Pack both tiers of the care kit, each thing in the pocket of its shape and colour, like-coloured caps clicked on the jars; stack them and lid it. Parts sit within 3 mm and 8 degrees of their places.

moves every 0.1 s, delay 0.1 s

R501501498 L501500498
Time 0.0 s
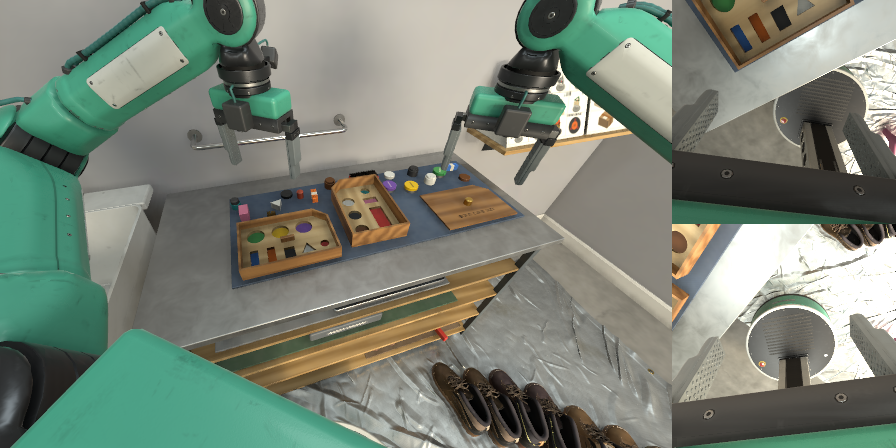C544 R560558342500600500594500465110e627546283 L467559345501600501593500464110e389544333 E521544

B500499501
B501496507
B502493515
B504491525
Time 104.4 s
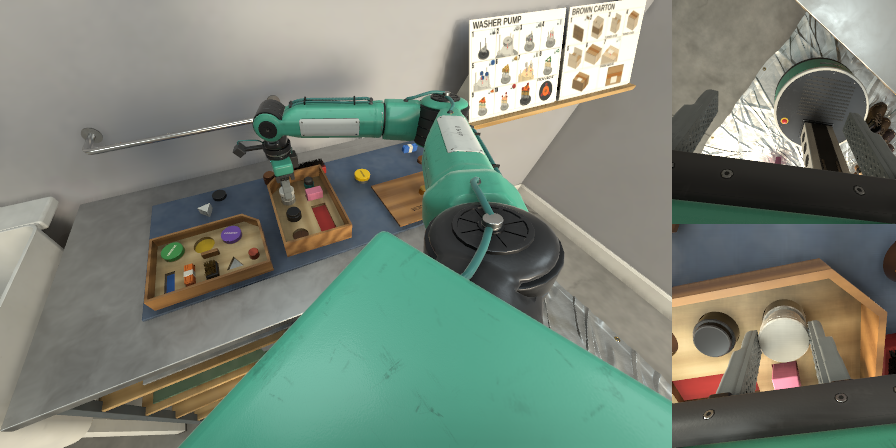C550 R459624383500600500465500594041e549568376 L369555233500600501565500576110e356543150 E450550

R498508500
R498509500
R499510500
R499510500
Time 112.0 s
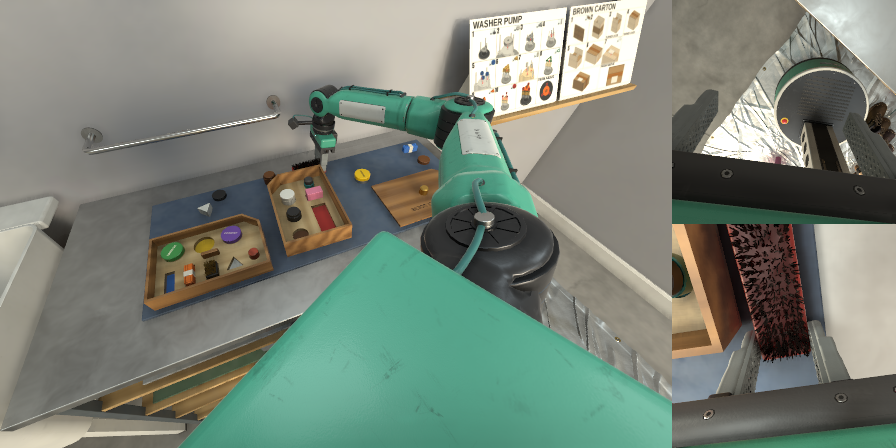C550 R480630424487599495463500593041e561568373 L369555233500600501565500576110e356543149 E450550

R499460499e509483499
R499461493499504500500
R500475483499511500500
R502489476500517500500
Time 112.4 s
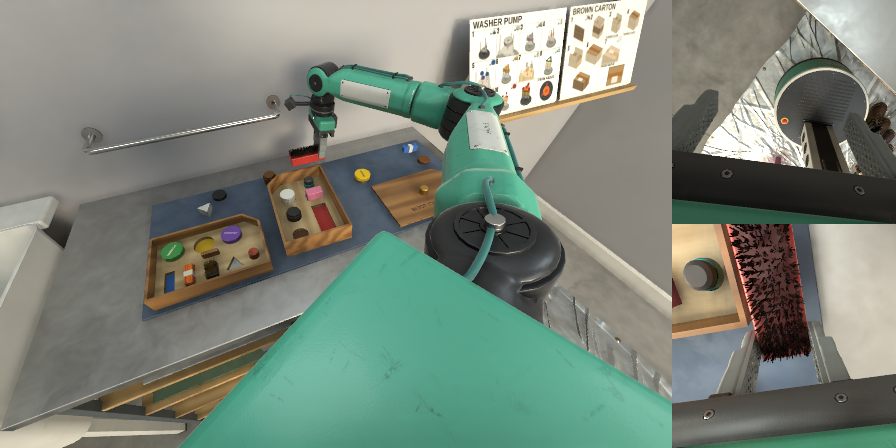C550 R481615421487599496470500596041e564562373 L369555233500600501565500576110e356543150 E450550

R502496473500518500500
R502500473499518500500
R501501473499518500500
R501501472500518500500
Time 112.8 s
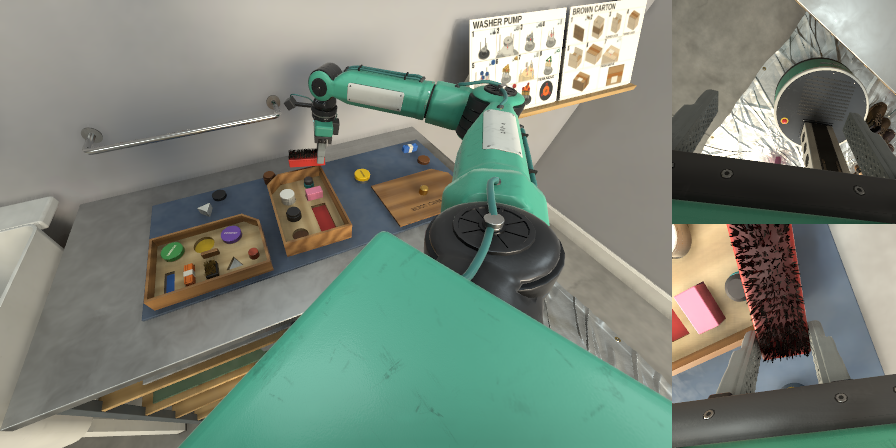C550 R482614409486599500498500600041e572561370 L369555233500600501565500576110e356543150 E450550

R502501473500519500500
R502501473499519500500
R502501473499518500500
R502501472499518500500
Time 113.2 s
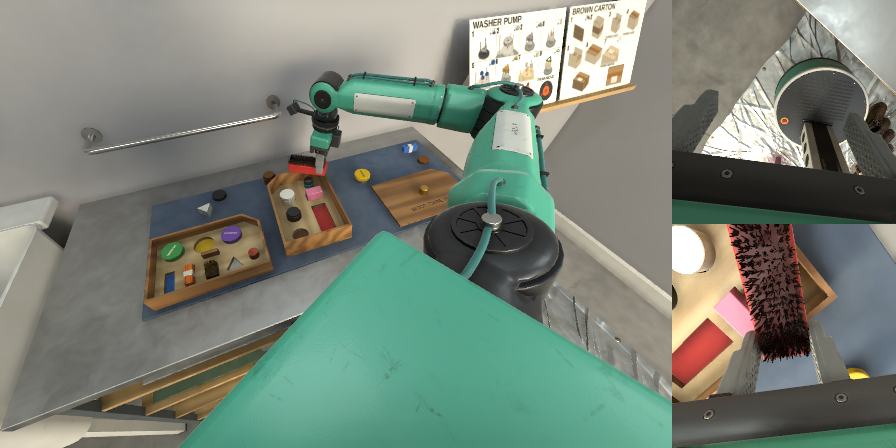C550 R484614397487599504526500596041e578560367 L369555233500600501565500576110e356543150 E450550

R502501472500518500500
R502501473500518500500
R502501473499518500500
R502501473499518500500
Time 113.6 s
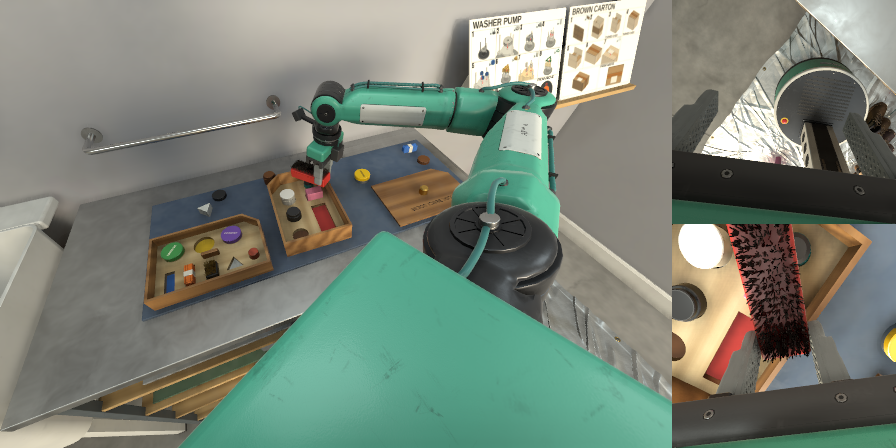C550 R486614385488599507552500585041e581559365 L369555233500600501565500576110e356543150 E450550

R502501473500519500500
R502501472500519500500
R502501472499518500500
R502501473499518500500
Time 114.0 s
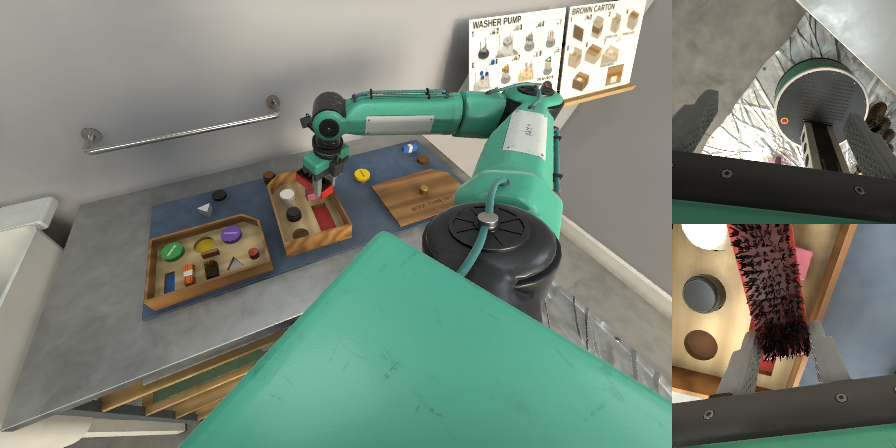C550 R487614373490599510574501567041e583559364 L369555234500600501565500576110e356543150 E450550

R502501473500518500500
R502501472500518500500
R502502472499518500500
R501510477499516500500
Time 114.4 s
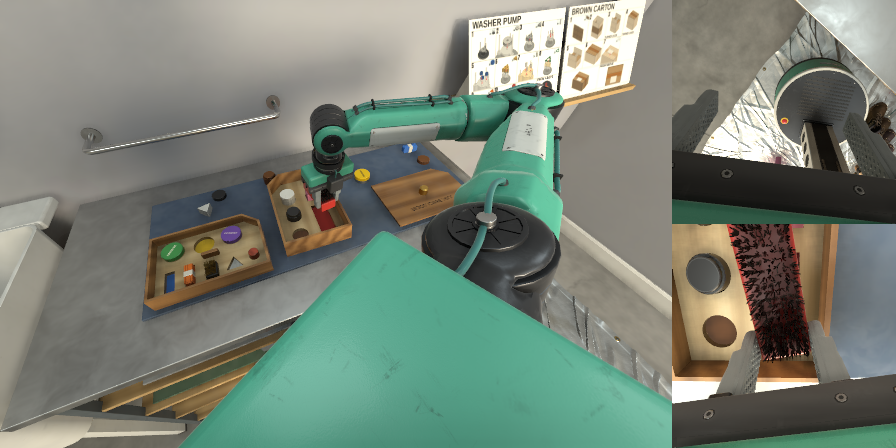C550 R489615361493599512590501544041e583559364 L369555234500600501565500576110e356543150 E450550

R500523485500511500500
R500528492500505500500
R500524497
R499516499
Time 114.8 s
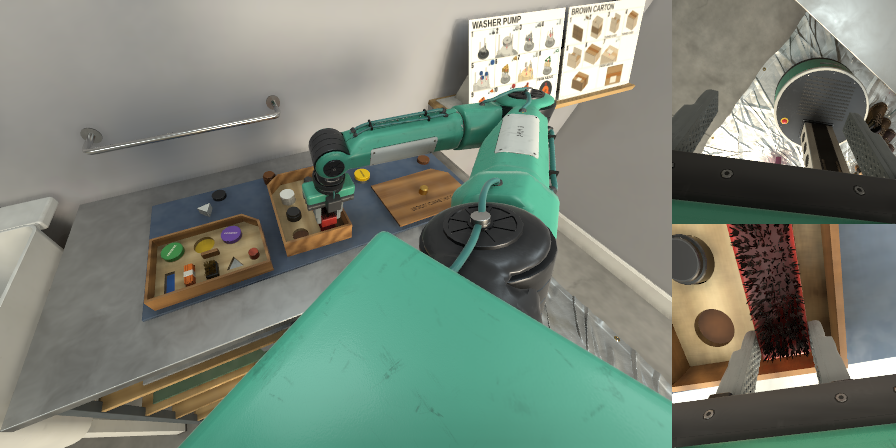C550 R490625356494599512594501535041e582561365 L369555234500600501565500576110e356543150 E450550

R498508500
hold
hold
hold
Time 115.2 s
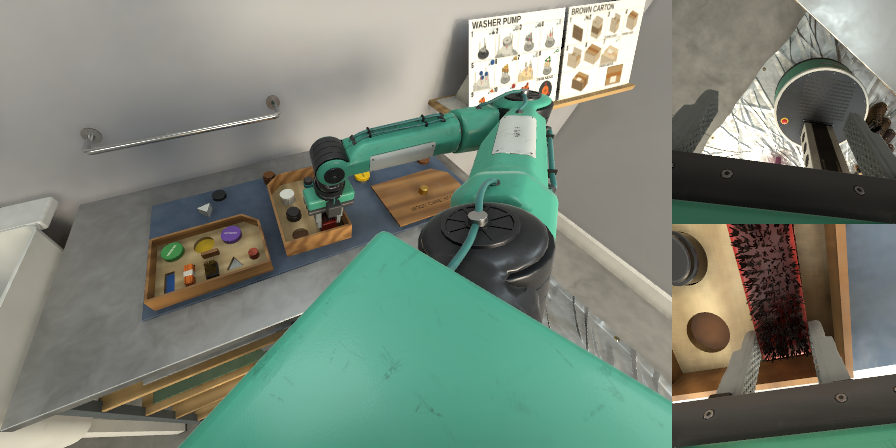C550 R490626356494599512594501535041e581562365 L369555234500600501565500576110e356543150 E450550

hold
hold
R497500500
hold
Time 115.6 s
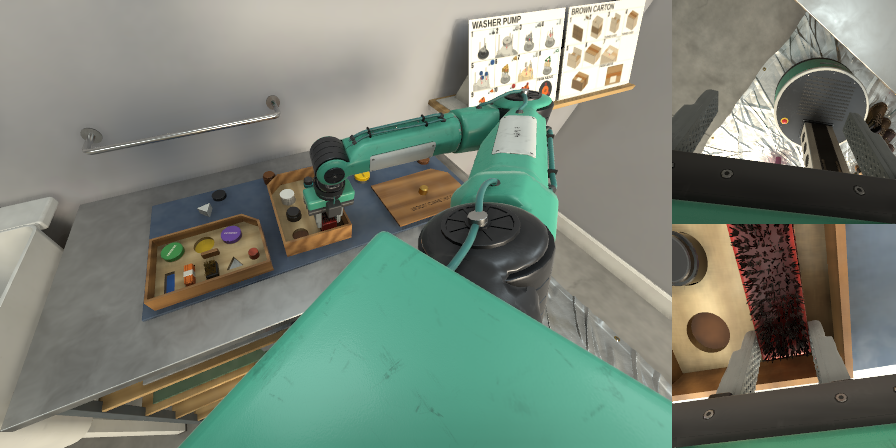C550 R490626356494599512594501535041e581562365 L369555234500600501565500576110e356543150 E450550

hold
hold
R499503501
R499504502500501499500
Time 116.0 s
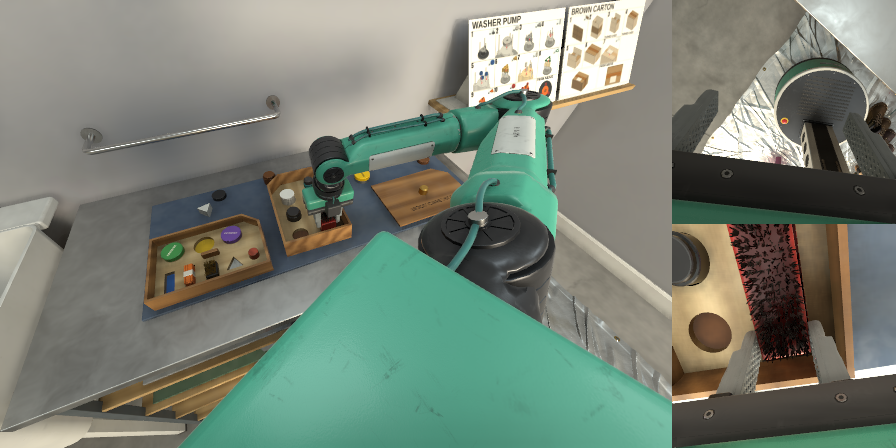C550 R489626357494599512594501535041e581562365 L369555234500600501565500576110e356543150 E450550

R499505501
R499506500
R499507500
R499508500
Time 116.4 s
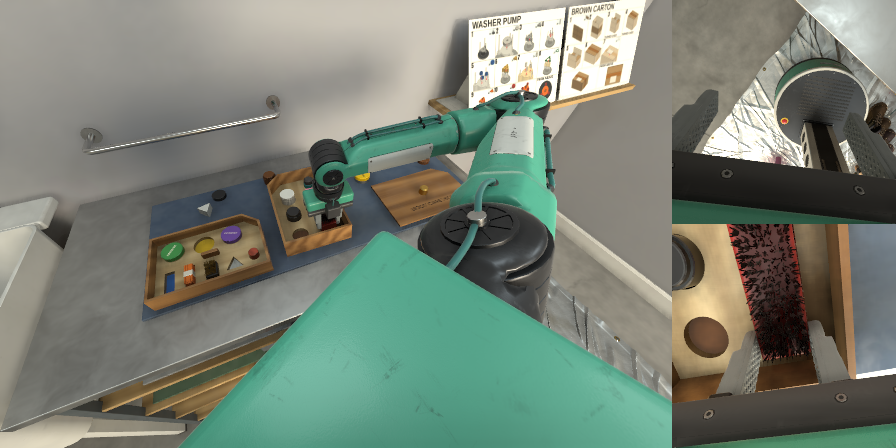C550 R490629357495599512594500534041e581562365 L369555234500600501565500576110e356543150 E450550

R499508500
R499508500
hold
R498502500
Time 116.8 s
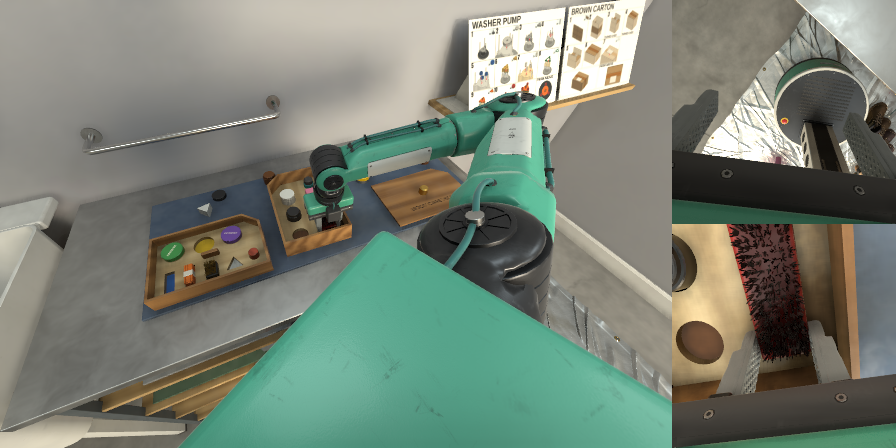C550 R490631357495599512594500534041e580563365 L369555234500600501565500576110e356543150 E450550

hold
hold
R498502500500500501514
R499502500500500501508
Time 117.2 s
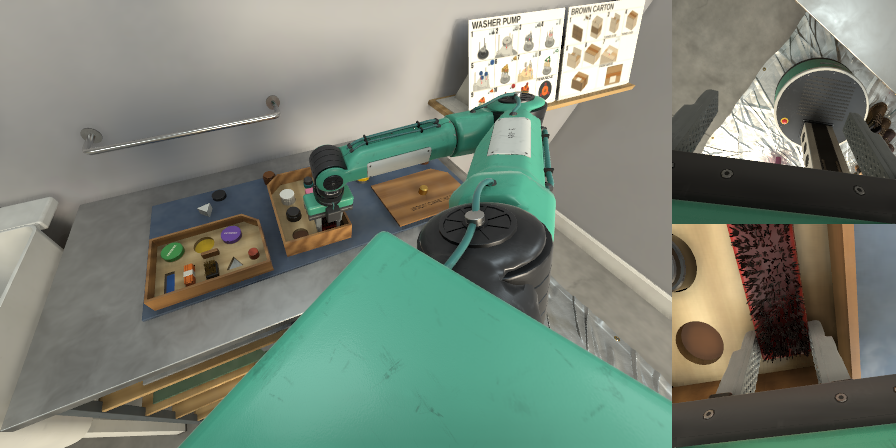C550 R489631357495599512594501534053e580563365 L369555234500600501565500576110e356543150 E450550

hold
hold
R498497500
R498490499
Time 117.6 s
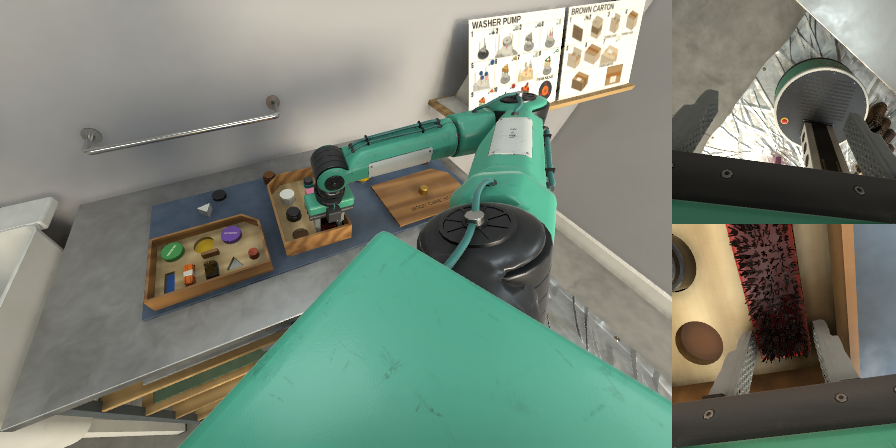C550 R490631357494599512594501534049e581563365 L369555234500600501565500576110e356543150 E450550

R499478499
R501464499500499499500
R507465507500495499500
R517479522499489499500
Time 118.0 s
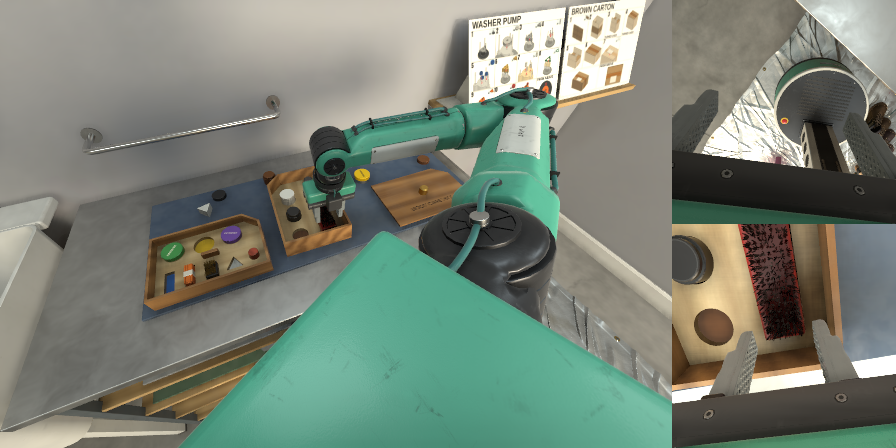C550 R491618358494599512593501537049e584559364 L369555234500600501565500576110e356543150 E450550

R525491534498485499500
R528498539499483499500
R529501540499482499500e533486473
R528501539499483499500e527490476
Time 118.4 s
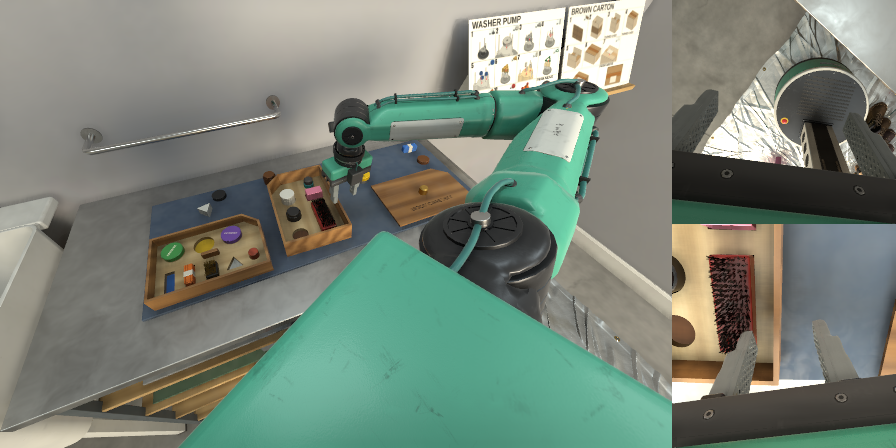C550 R503615374493599508581501559049e596553355 L369555234500600501565500576110e356543150 E450550

R527501539499483499500
R528501539499482498500
R529501539500482498500
R528501539500483498500
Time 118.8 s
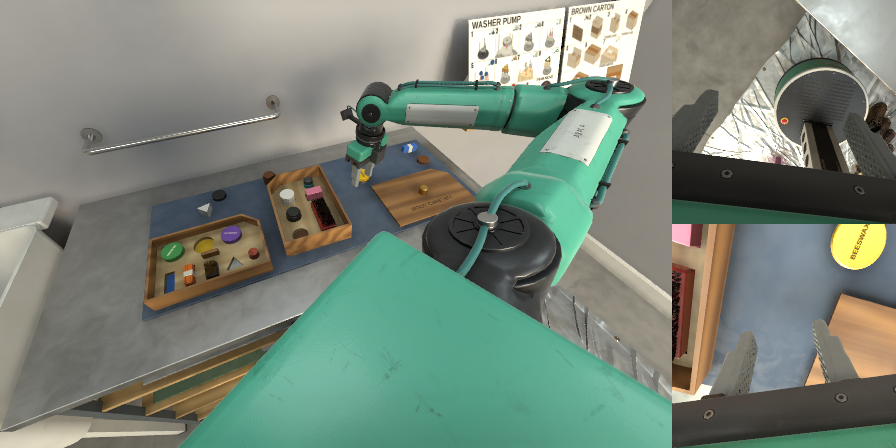C550 R516615391493600505562501578049e601551349 L369555234500600501565500576110e356544150 E450550

R528501539500483498500
R529501540500482498500
R529501539500482498500
R528501539500482498500
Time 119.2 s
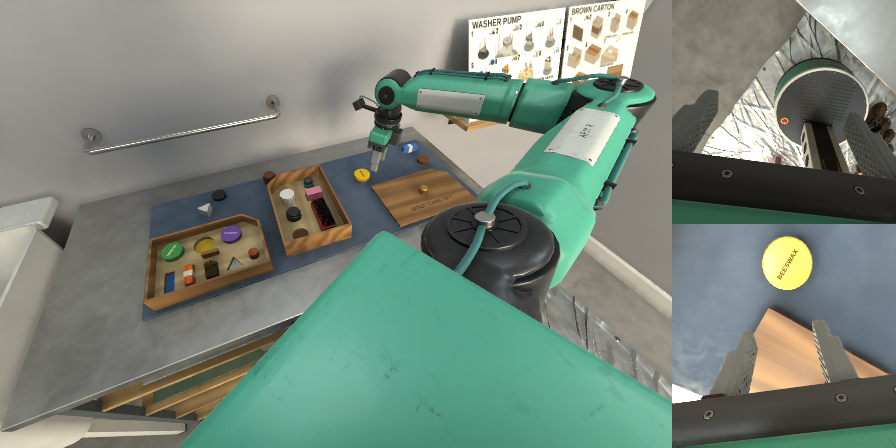C550 R529615409494600502539501592049e602550349 L369555234500600501565500576110e356544150 E450550

R528501539500483498500
R528501540500483498500
R528501540500482498500
R528501539501482497500
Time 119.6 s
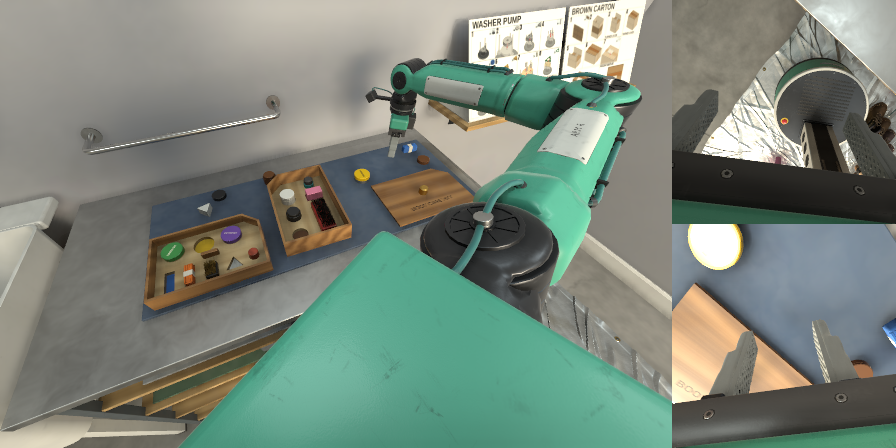C550 R542616426495600500514501599049e598552352 L369555234500600501565500576110e356543150 E450550

R529501539501483497500
R528500539501483498500
R528500539501482498500
R527501538501483498500
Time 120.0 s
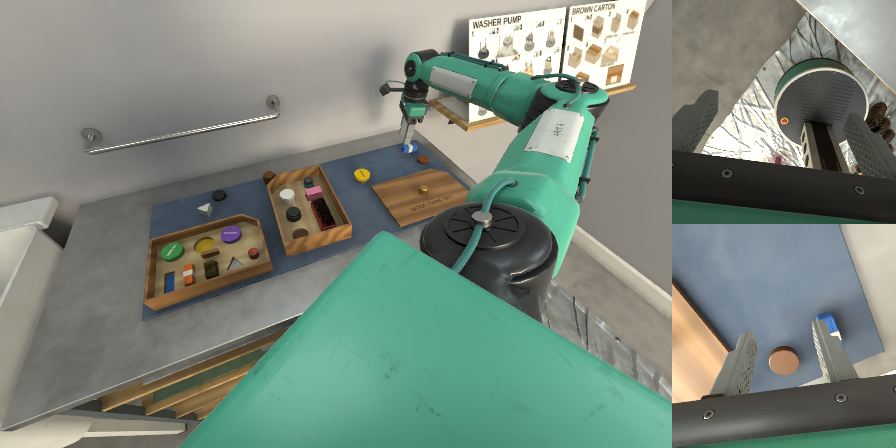C550 R555616443498600500487500599049e591555358 L369555234500600501565500576110e356544150 E450550

R521504531501486498500
R512508519501491498500
R505509509
R501505503501499499500
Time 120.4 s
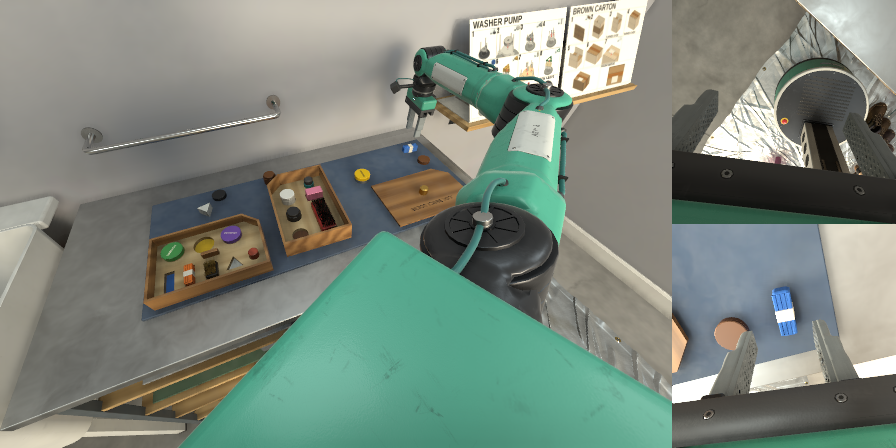C550 R562618453499600500473500596049e584558363 L369555233500600501565500576110e356543149 E450550

hold
hold
hold
hold
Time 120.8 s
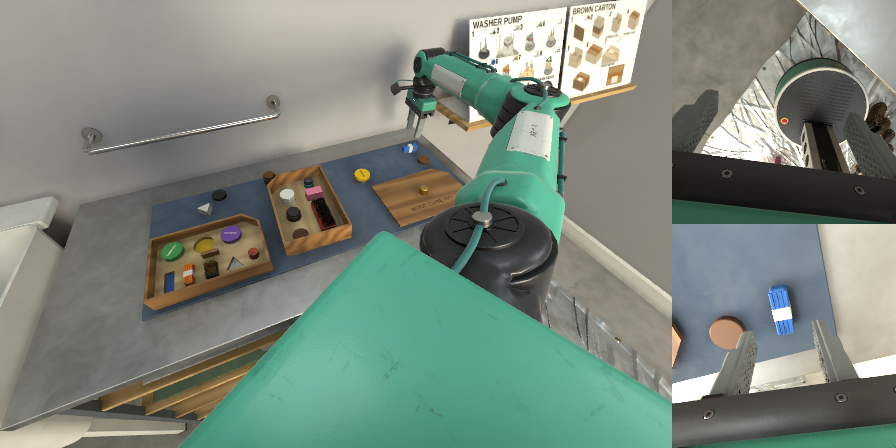C550 R562618453499600501473499596049e585558363 L369555233500600501565500576110e356543149 E450550

R500500499
R500500498
hold
hold
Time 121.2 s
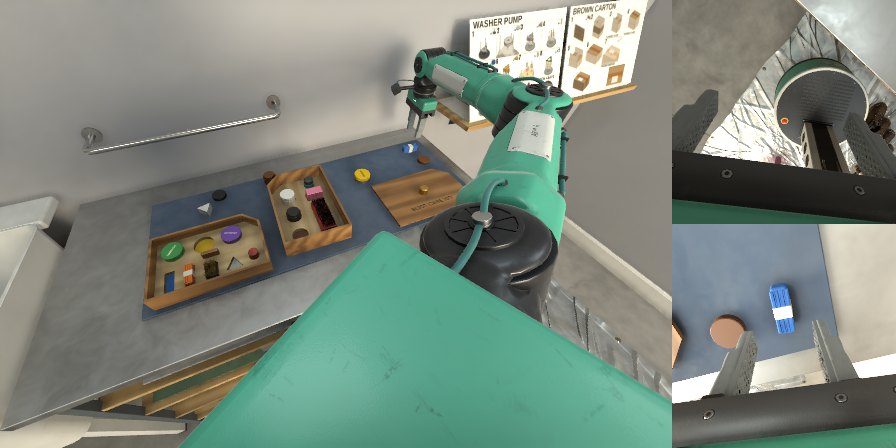C550 R563618453499600501473499596049e585558362 L369555233500600501565500576110e356543149 E450550

hold
R499505500499499500487
R499509499
R498512499500499499500
